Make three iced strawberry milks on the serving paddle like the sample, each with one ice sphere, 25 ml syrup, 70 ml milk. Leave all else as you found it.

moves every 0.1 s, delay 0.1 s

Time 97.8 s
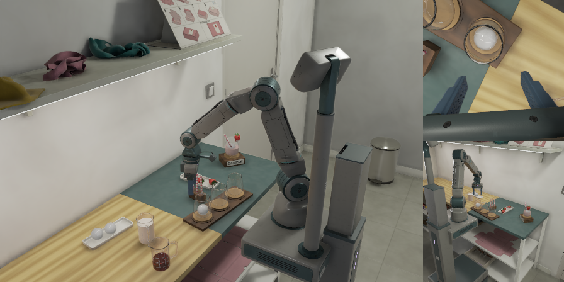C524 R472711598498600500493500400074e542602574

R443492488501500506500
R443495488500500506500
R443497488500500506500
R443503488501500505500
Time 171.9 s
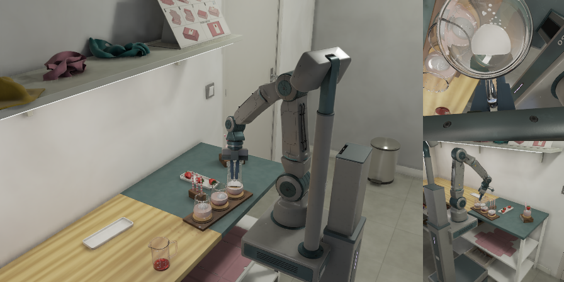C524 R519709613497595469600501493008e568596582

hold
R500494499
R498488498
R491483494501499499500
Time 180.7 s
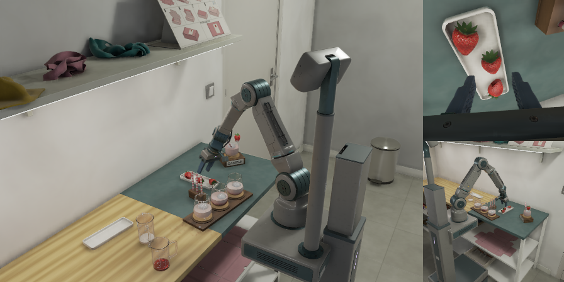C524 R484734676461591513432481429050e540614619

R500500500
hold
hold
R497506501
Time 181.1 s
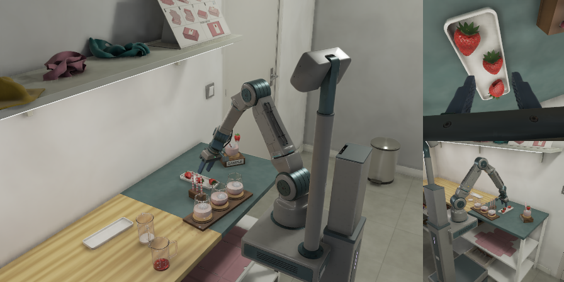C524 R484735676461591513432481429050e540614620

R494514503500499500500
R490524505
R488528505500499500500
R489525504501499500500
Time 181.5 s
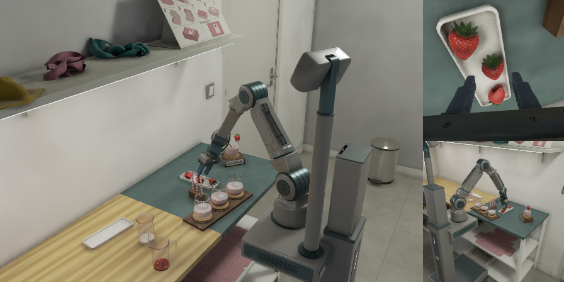C524 R481742677461591512433481429050e538618624

R492518503
R496508501500500500500
R499502501
hold
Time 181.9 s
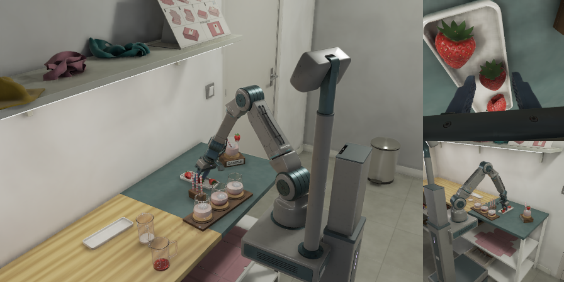C524 R478748678461591512433481428050e535623629

hold
hold
R500500500500500500497
R500500500500500500496
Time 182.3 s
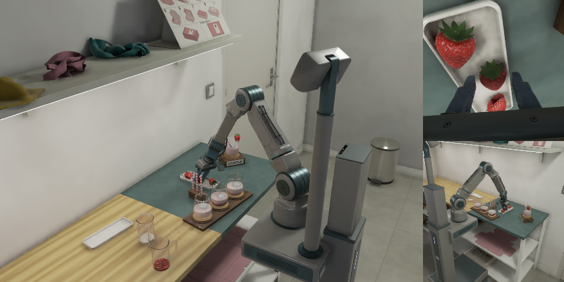C524 R479748678461591512433481428049e535623629

hold
R500500499500500500497
hold
R500500500500500500497
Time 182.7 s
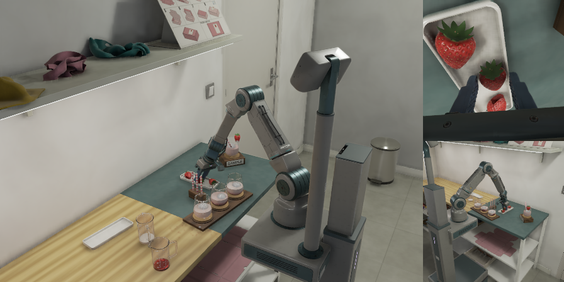C524 R478748678461591512433481428043e535623629

hold
R500500500500500500497
hold
R500500500500500500497
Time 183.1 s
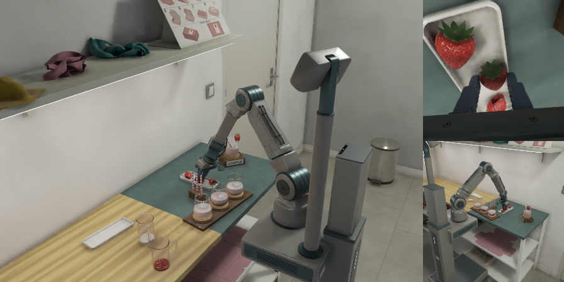C524 R478748678461591512433481428037e535623629

hold
hold
hold
hold
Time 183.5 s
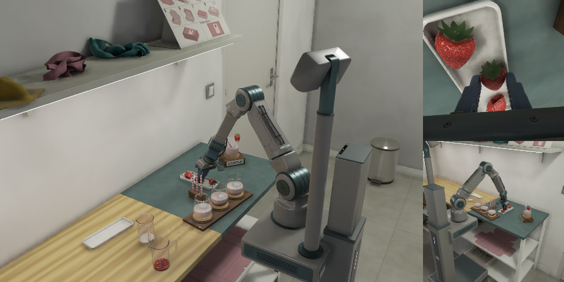C524 R478748678461591512433481428035e535623629

R500490500
R500479498
R500464492498500497500
R501456485495500494500
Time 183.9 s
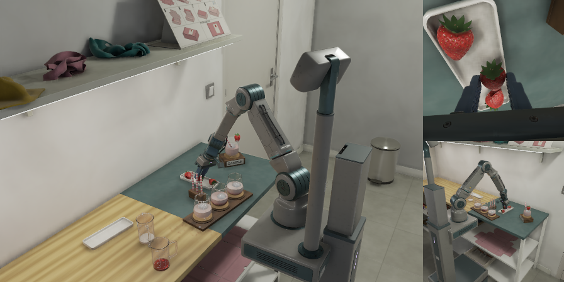C524 R479742677461591512433481428035e535621626

R500453481491501490500
R502456479488502486500e485489463
R502459479487502485500
R502460477487502485500
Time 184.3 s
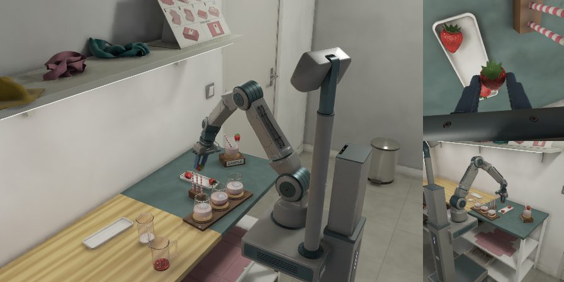C524 R479724670476597501429483431035e531614610

R504461476486502485500
R503462474486502485500
R502465470486502485500
R501468466485502486500
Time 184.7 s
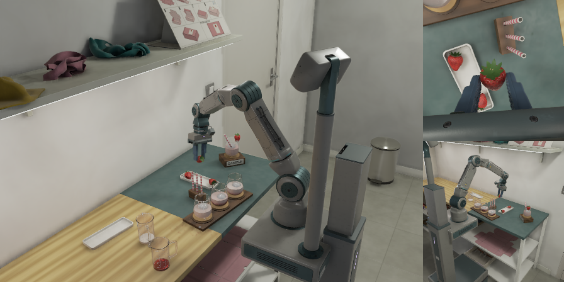C524 R480708660496599483424486437035e529612604

R500473461485503487500
R500480458484503487500
R499488454484503487500
R499496453484503488500
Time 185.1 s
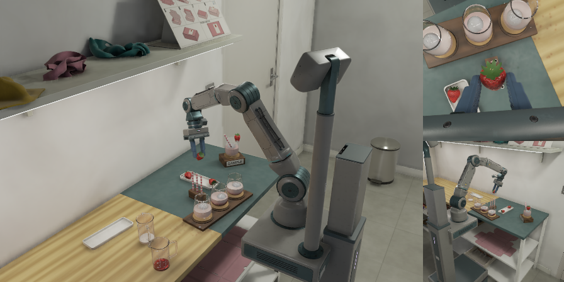C524 R481697643514592463419489442035e527613601

R499502453484503488500
R499506454484503488500
R498510456483503489500
R499515457484503489500e482512499
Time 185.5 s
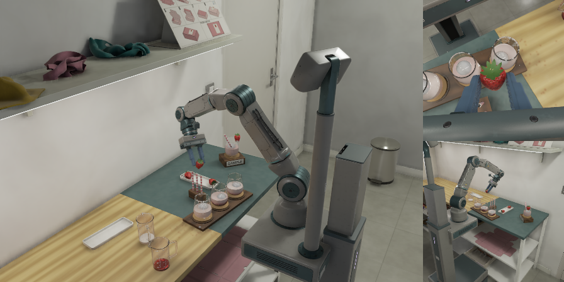C524 R481699624527578444415492448035e523615600

R498523459486503491500e480514498
R497529462488503492500
R497528475
R498523489497501499500
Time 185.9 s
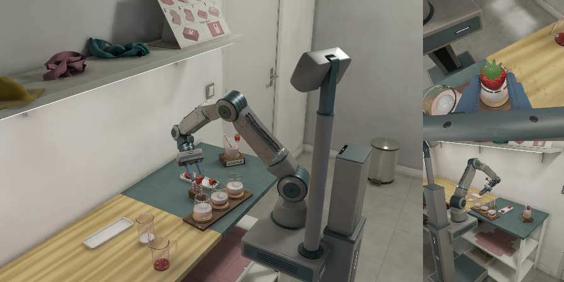C524 R481709607534562429412495453035e515620599

R500513496
R500505500
hold
hold
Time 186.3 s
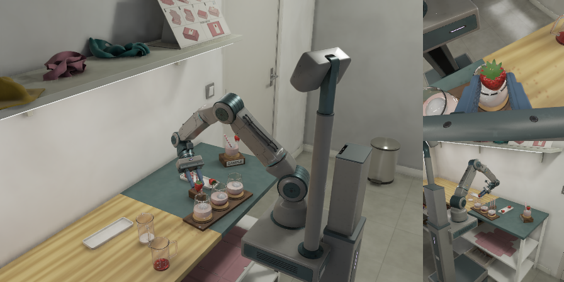C524 R480713606533561428411494454035e513623600

R500505501
R499510501
R499512501
R498511501
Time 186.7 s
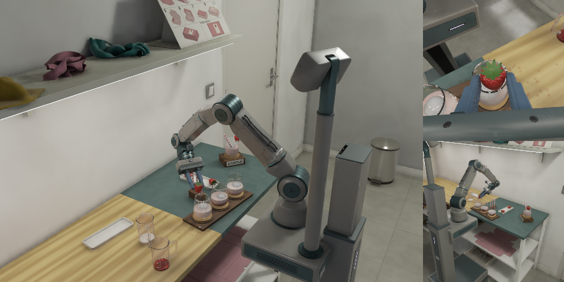C524 R480716606533561428411494454035e512624601

R499511502
R499511502
R499510502
R499509501
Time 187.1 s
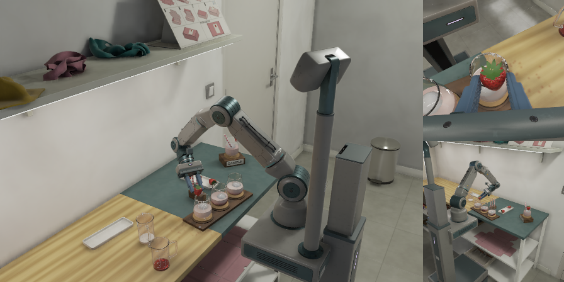C524 R480721607533561428412494454035e509627602

hold
R500502500
hold
hold
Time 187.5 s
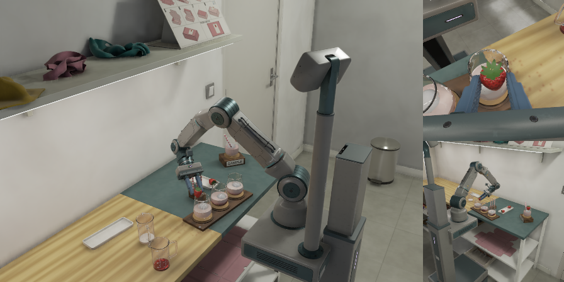C524 R480722607533561428412494454035e508628602

hold
hold
R500500500500500499517
hold
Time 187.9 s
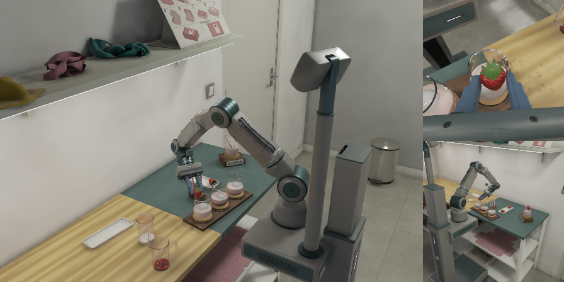C524 R480722607533561428411494454035e508628602

hold
hold
R499497504
R496492510
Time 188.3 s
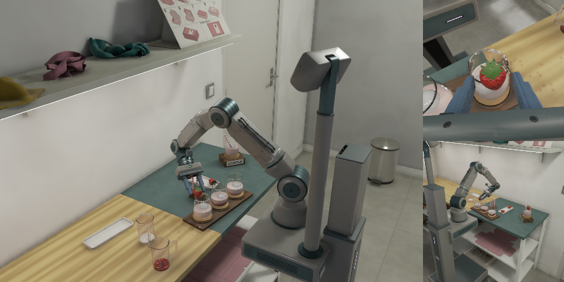C524 R479722607534561428411495454052e508628602

R495482519502500501500
R496471528505500502500
R501465532509500502500
R505466530514500503500
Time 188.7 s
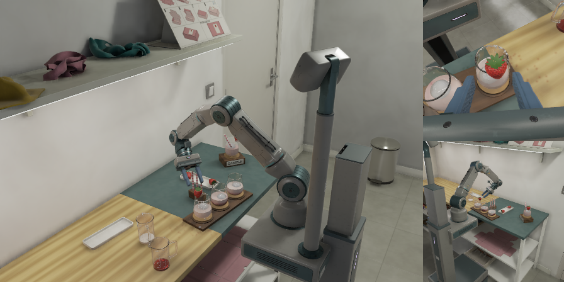C524 R477714616533565431412495454052e510627604

R508468529517499504500
R511470529519498505500
R513476533519498504500
R514483536519498504500
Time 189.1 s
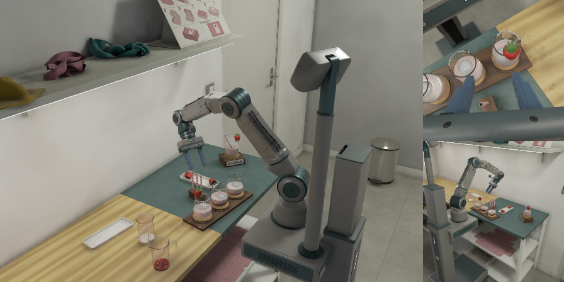C524 R481701629529582450412501452052e519618600

R515492540519498505500e514488491
R516501541519498505500
R515511540519497505500
R513520537518497505500
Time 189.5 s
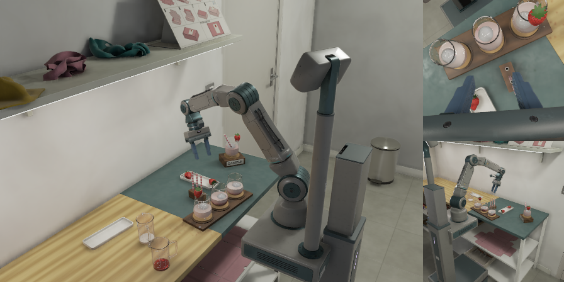C524 R486698645523594474413507450052e526612597

R512527533518497505500
R510532529519496505500
R508535526519496505500
R507536524519496505500
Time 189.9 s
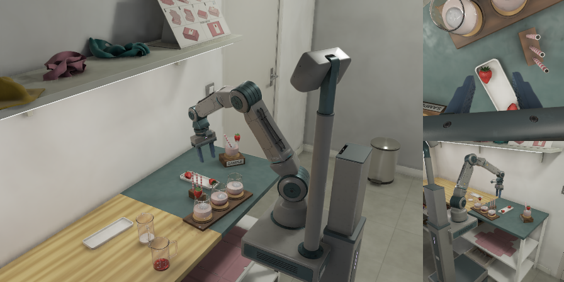C524 R491710659516599500415514449052e528611596

R506539523517496505500
R505543521515496505500
R505541517510498503500
R504533511505499501500
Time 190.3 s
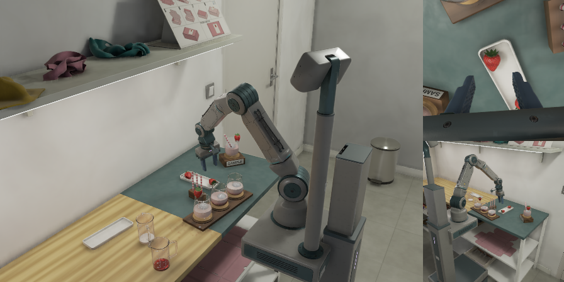C524 R493726668508597523417519448052e525612596

R502520506
R501509502
hold
hold
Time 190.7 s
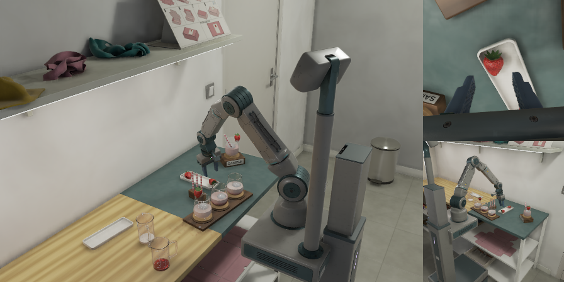C524 R494733671507596525417520448052e521616599

hold
R501507501500500501492
R502516503500501501500
R502527507500502500500
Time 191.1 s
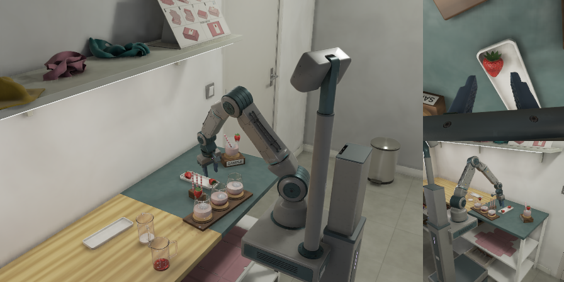C524 R494735671507597525417519448044e521616599

R502532508500502500500
R502529507
R502520505
R501510502
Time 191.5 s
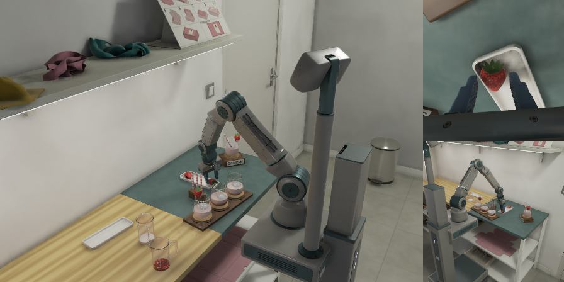C524 R495747674507597525416519450044e515623605

hold
hold
R500499500
hold
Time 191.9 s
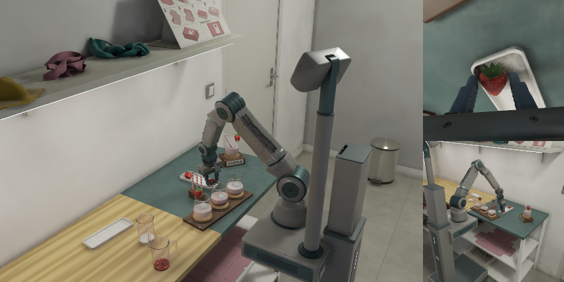C524 R495749674507597525416519450044e514624607

hold
hold
hold
hold
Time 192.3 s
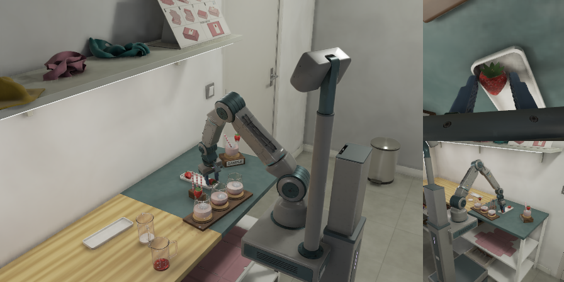C524 R495748674507597525416519450044e514624606

hold
R500500500499500500497
R500500500499500500496
R500500500500500500500
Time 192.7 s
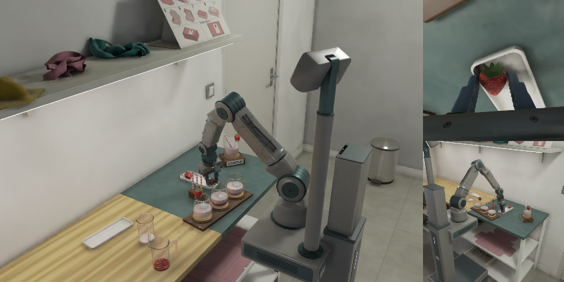C524 R495748674507597524416519450040e515624607

R500500500500500500497
hold
R500500500500500500497
hold
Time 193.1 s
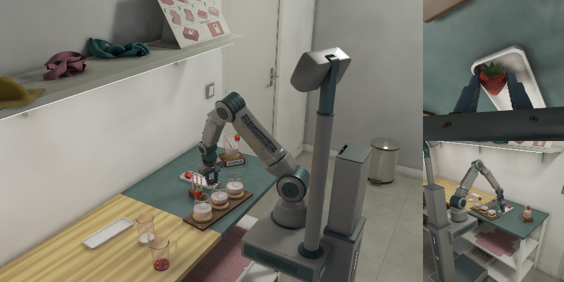C524 R495748674507597524416519450036e515624607

hold
hold
hold
hold
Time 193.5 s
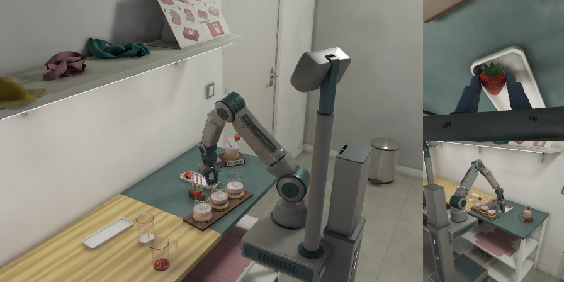C524 R495748674507597524416519450035e515624607

R500492500
R501483499
R502474495496503499500
R504471490492507497500
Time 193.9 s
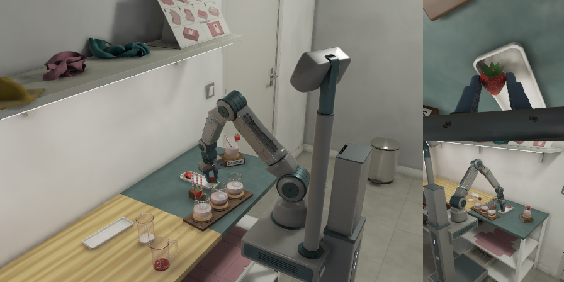C524 R495744673507597524416519450035e516622605

R503474488488510496500
R504481486486511495500
R504485486485511495500
R504486486485511496500
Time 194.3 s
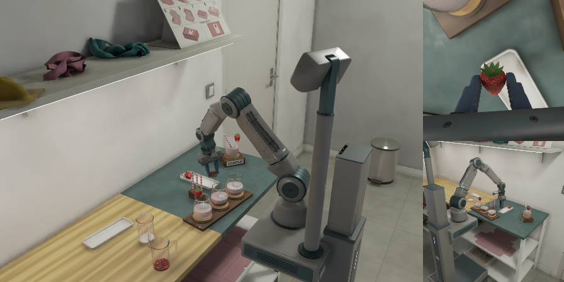C524 R497734668516599506410517459035e519619605

R504486485485511497500
R504486484485511497500e499504507
R503487483485510497500e499504507
R502487482485510497500
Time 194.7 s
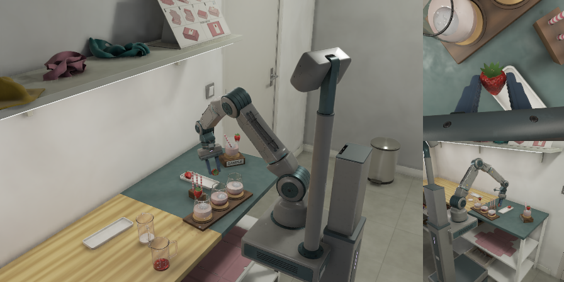C524 R499728662520596482406514470035e520620608

R504488482484511498500
R504488482484511499500
R503488482484511500500
R502487482485510500500
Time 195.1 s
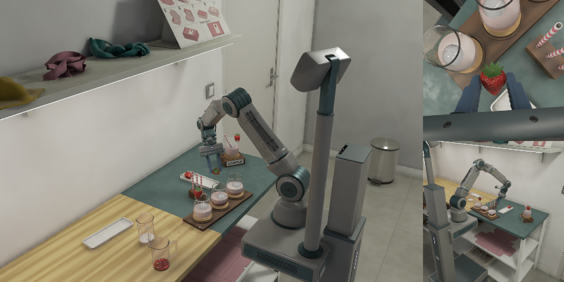C524 R500723654518589458402512482035e521621612

R503488482485510500500
R502488481484510501500
R502488481484510501500
R502488481484510502500
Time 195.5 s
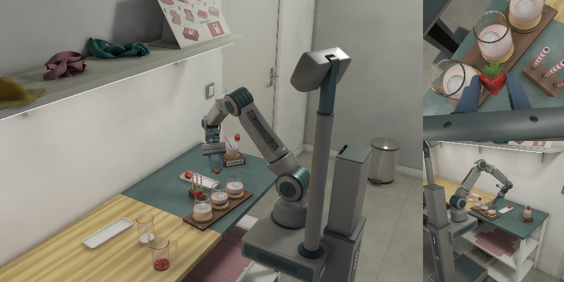C524 R501718647511577438401509495035e523622616

R502489481484510502500
R503489481484510503500
R502489481484510503500
R502489481485510504500
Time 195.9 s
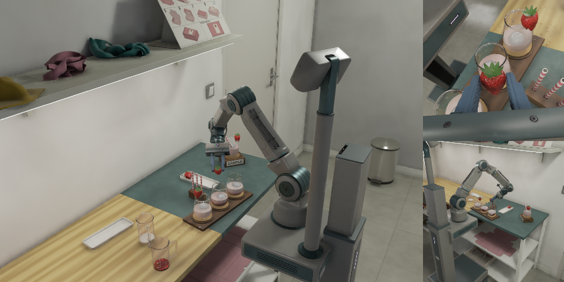C524 R502714639498562421401507507035e526622619

R503490479486509504500
R505492477487508504500
R505500481491505502500
R504508488496502501500
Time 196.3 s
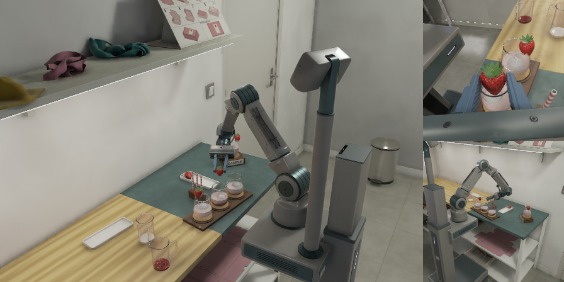C524 R504710630485545412402505519035e529621621

R501509495
hold
hold
hold
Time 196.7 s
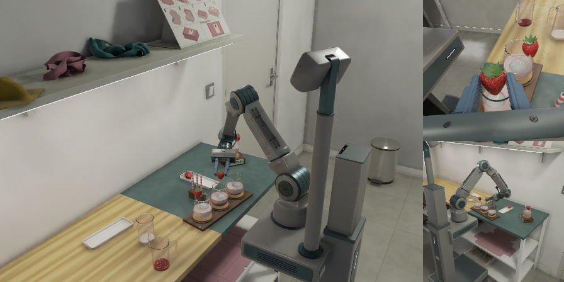C524 R505713628484543411402505520035e529622622

R500505501
R501510501
R501512502
R501511502
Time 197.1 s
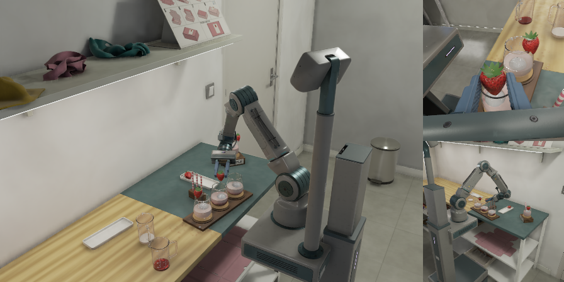C524 R505715628484543411402505519035e528623623

R501511502500501500500
R501511502
R501511501
R500509501
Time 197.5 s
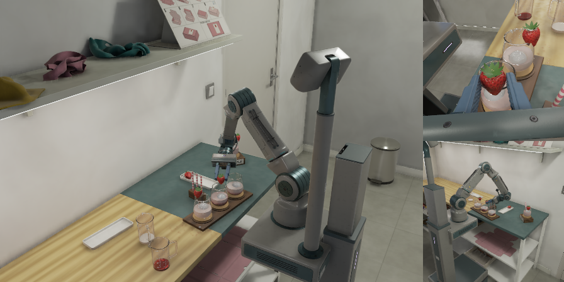C524 R505720629484543411402505520035e527625626

R500505500
hold
hold
hold
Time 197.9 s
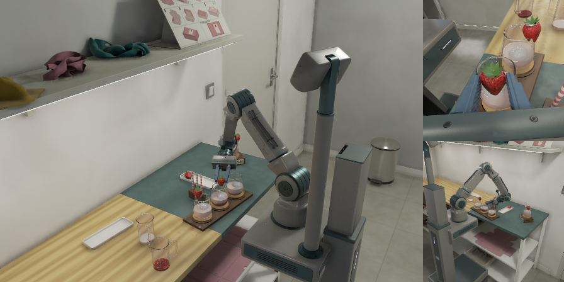C524 R505722629484543411402505520035e526627627

hold
hold
R500500500500500500518
hold
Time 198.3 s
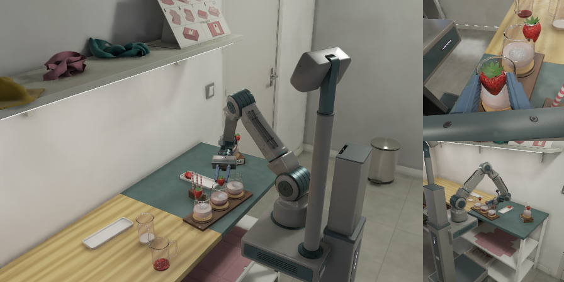C524 R505722629484543411402505520035e526627627

hold
hold
R501498504
R502495511
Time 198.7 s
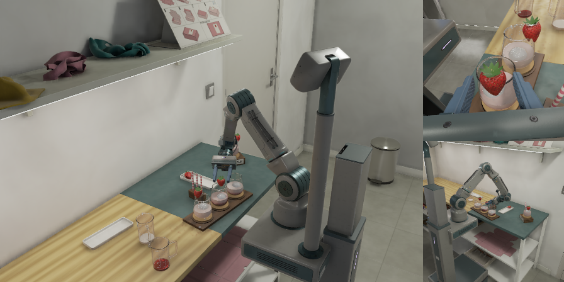C524 R505722629484543411402505520053e526627627

R501490522501499500500
R497486533504498500500
R492486538508495500500
R486489536512493501500
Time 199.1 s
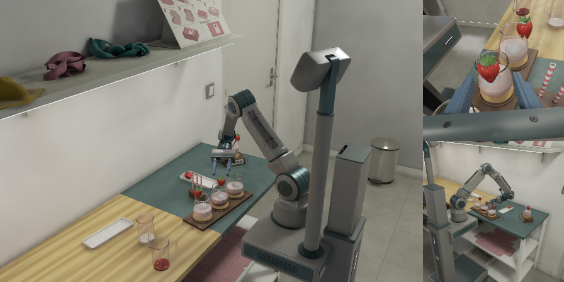C524 R504717640486547413402504518053e527628629

R482493532514491501500e491504496
R481496530515491502500e489504496
R480498530516491502500
R480499531516491503500
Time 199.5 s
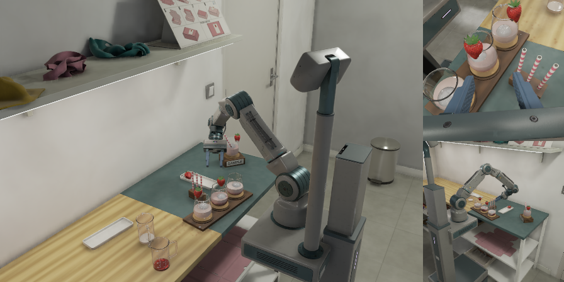C524 R497715653495563422400499506053e524629628

R479500531516491504500
R478501531516492504500
R478504531516492505500
R479507532516492505500
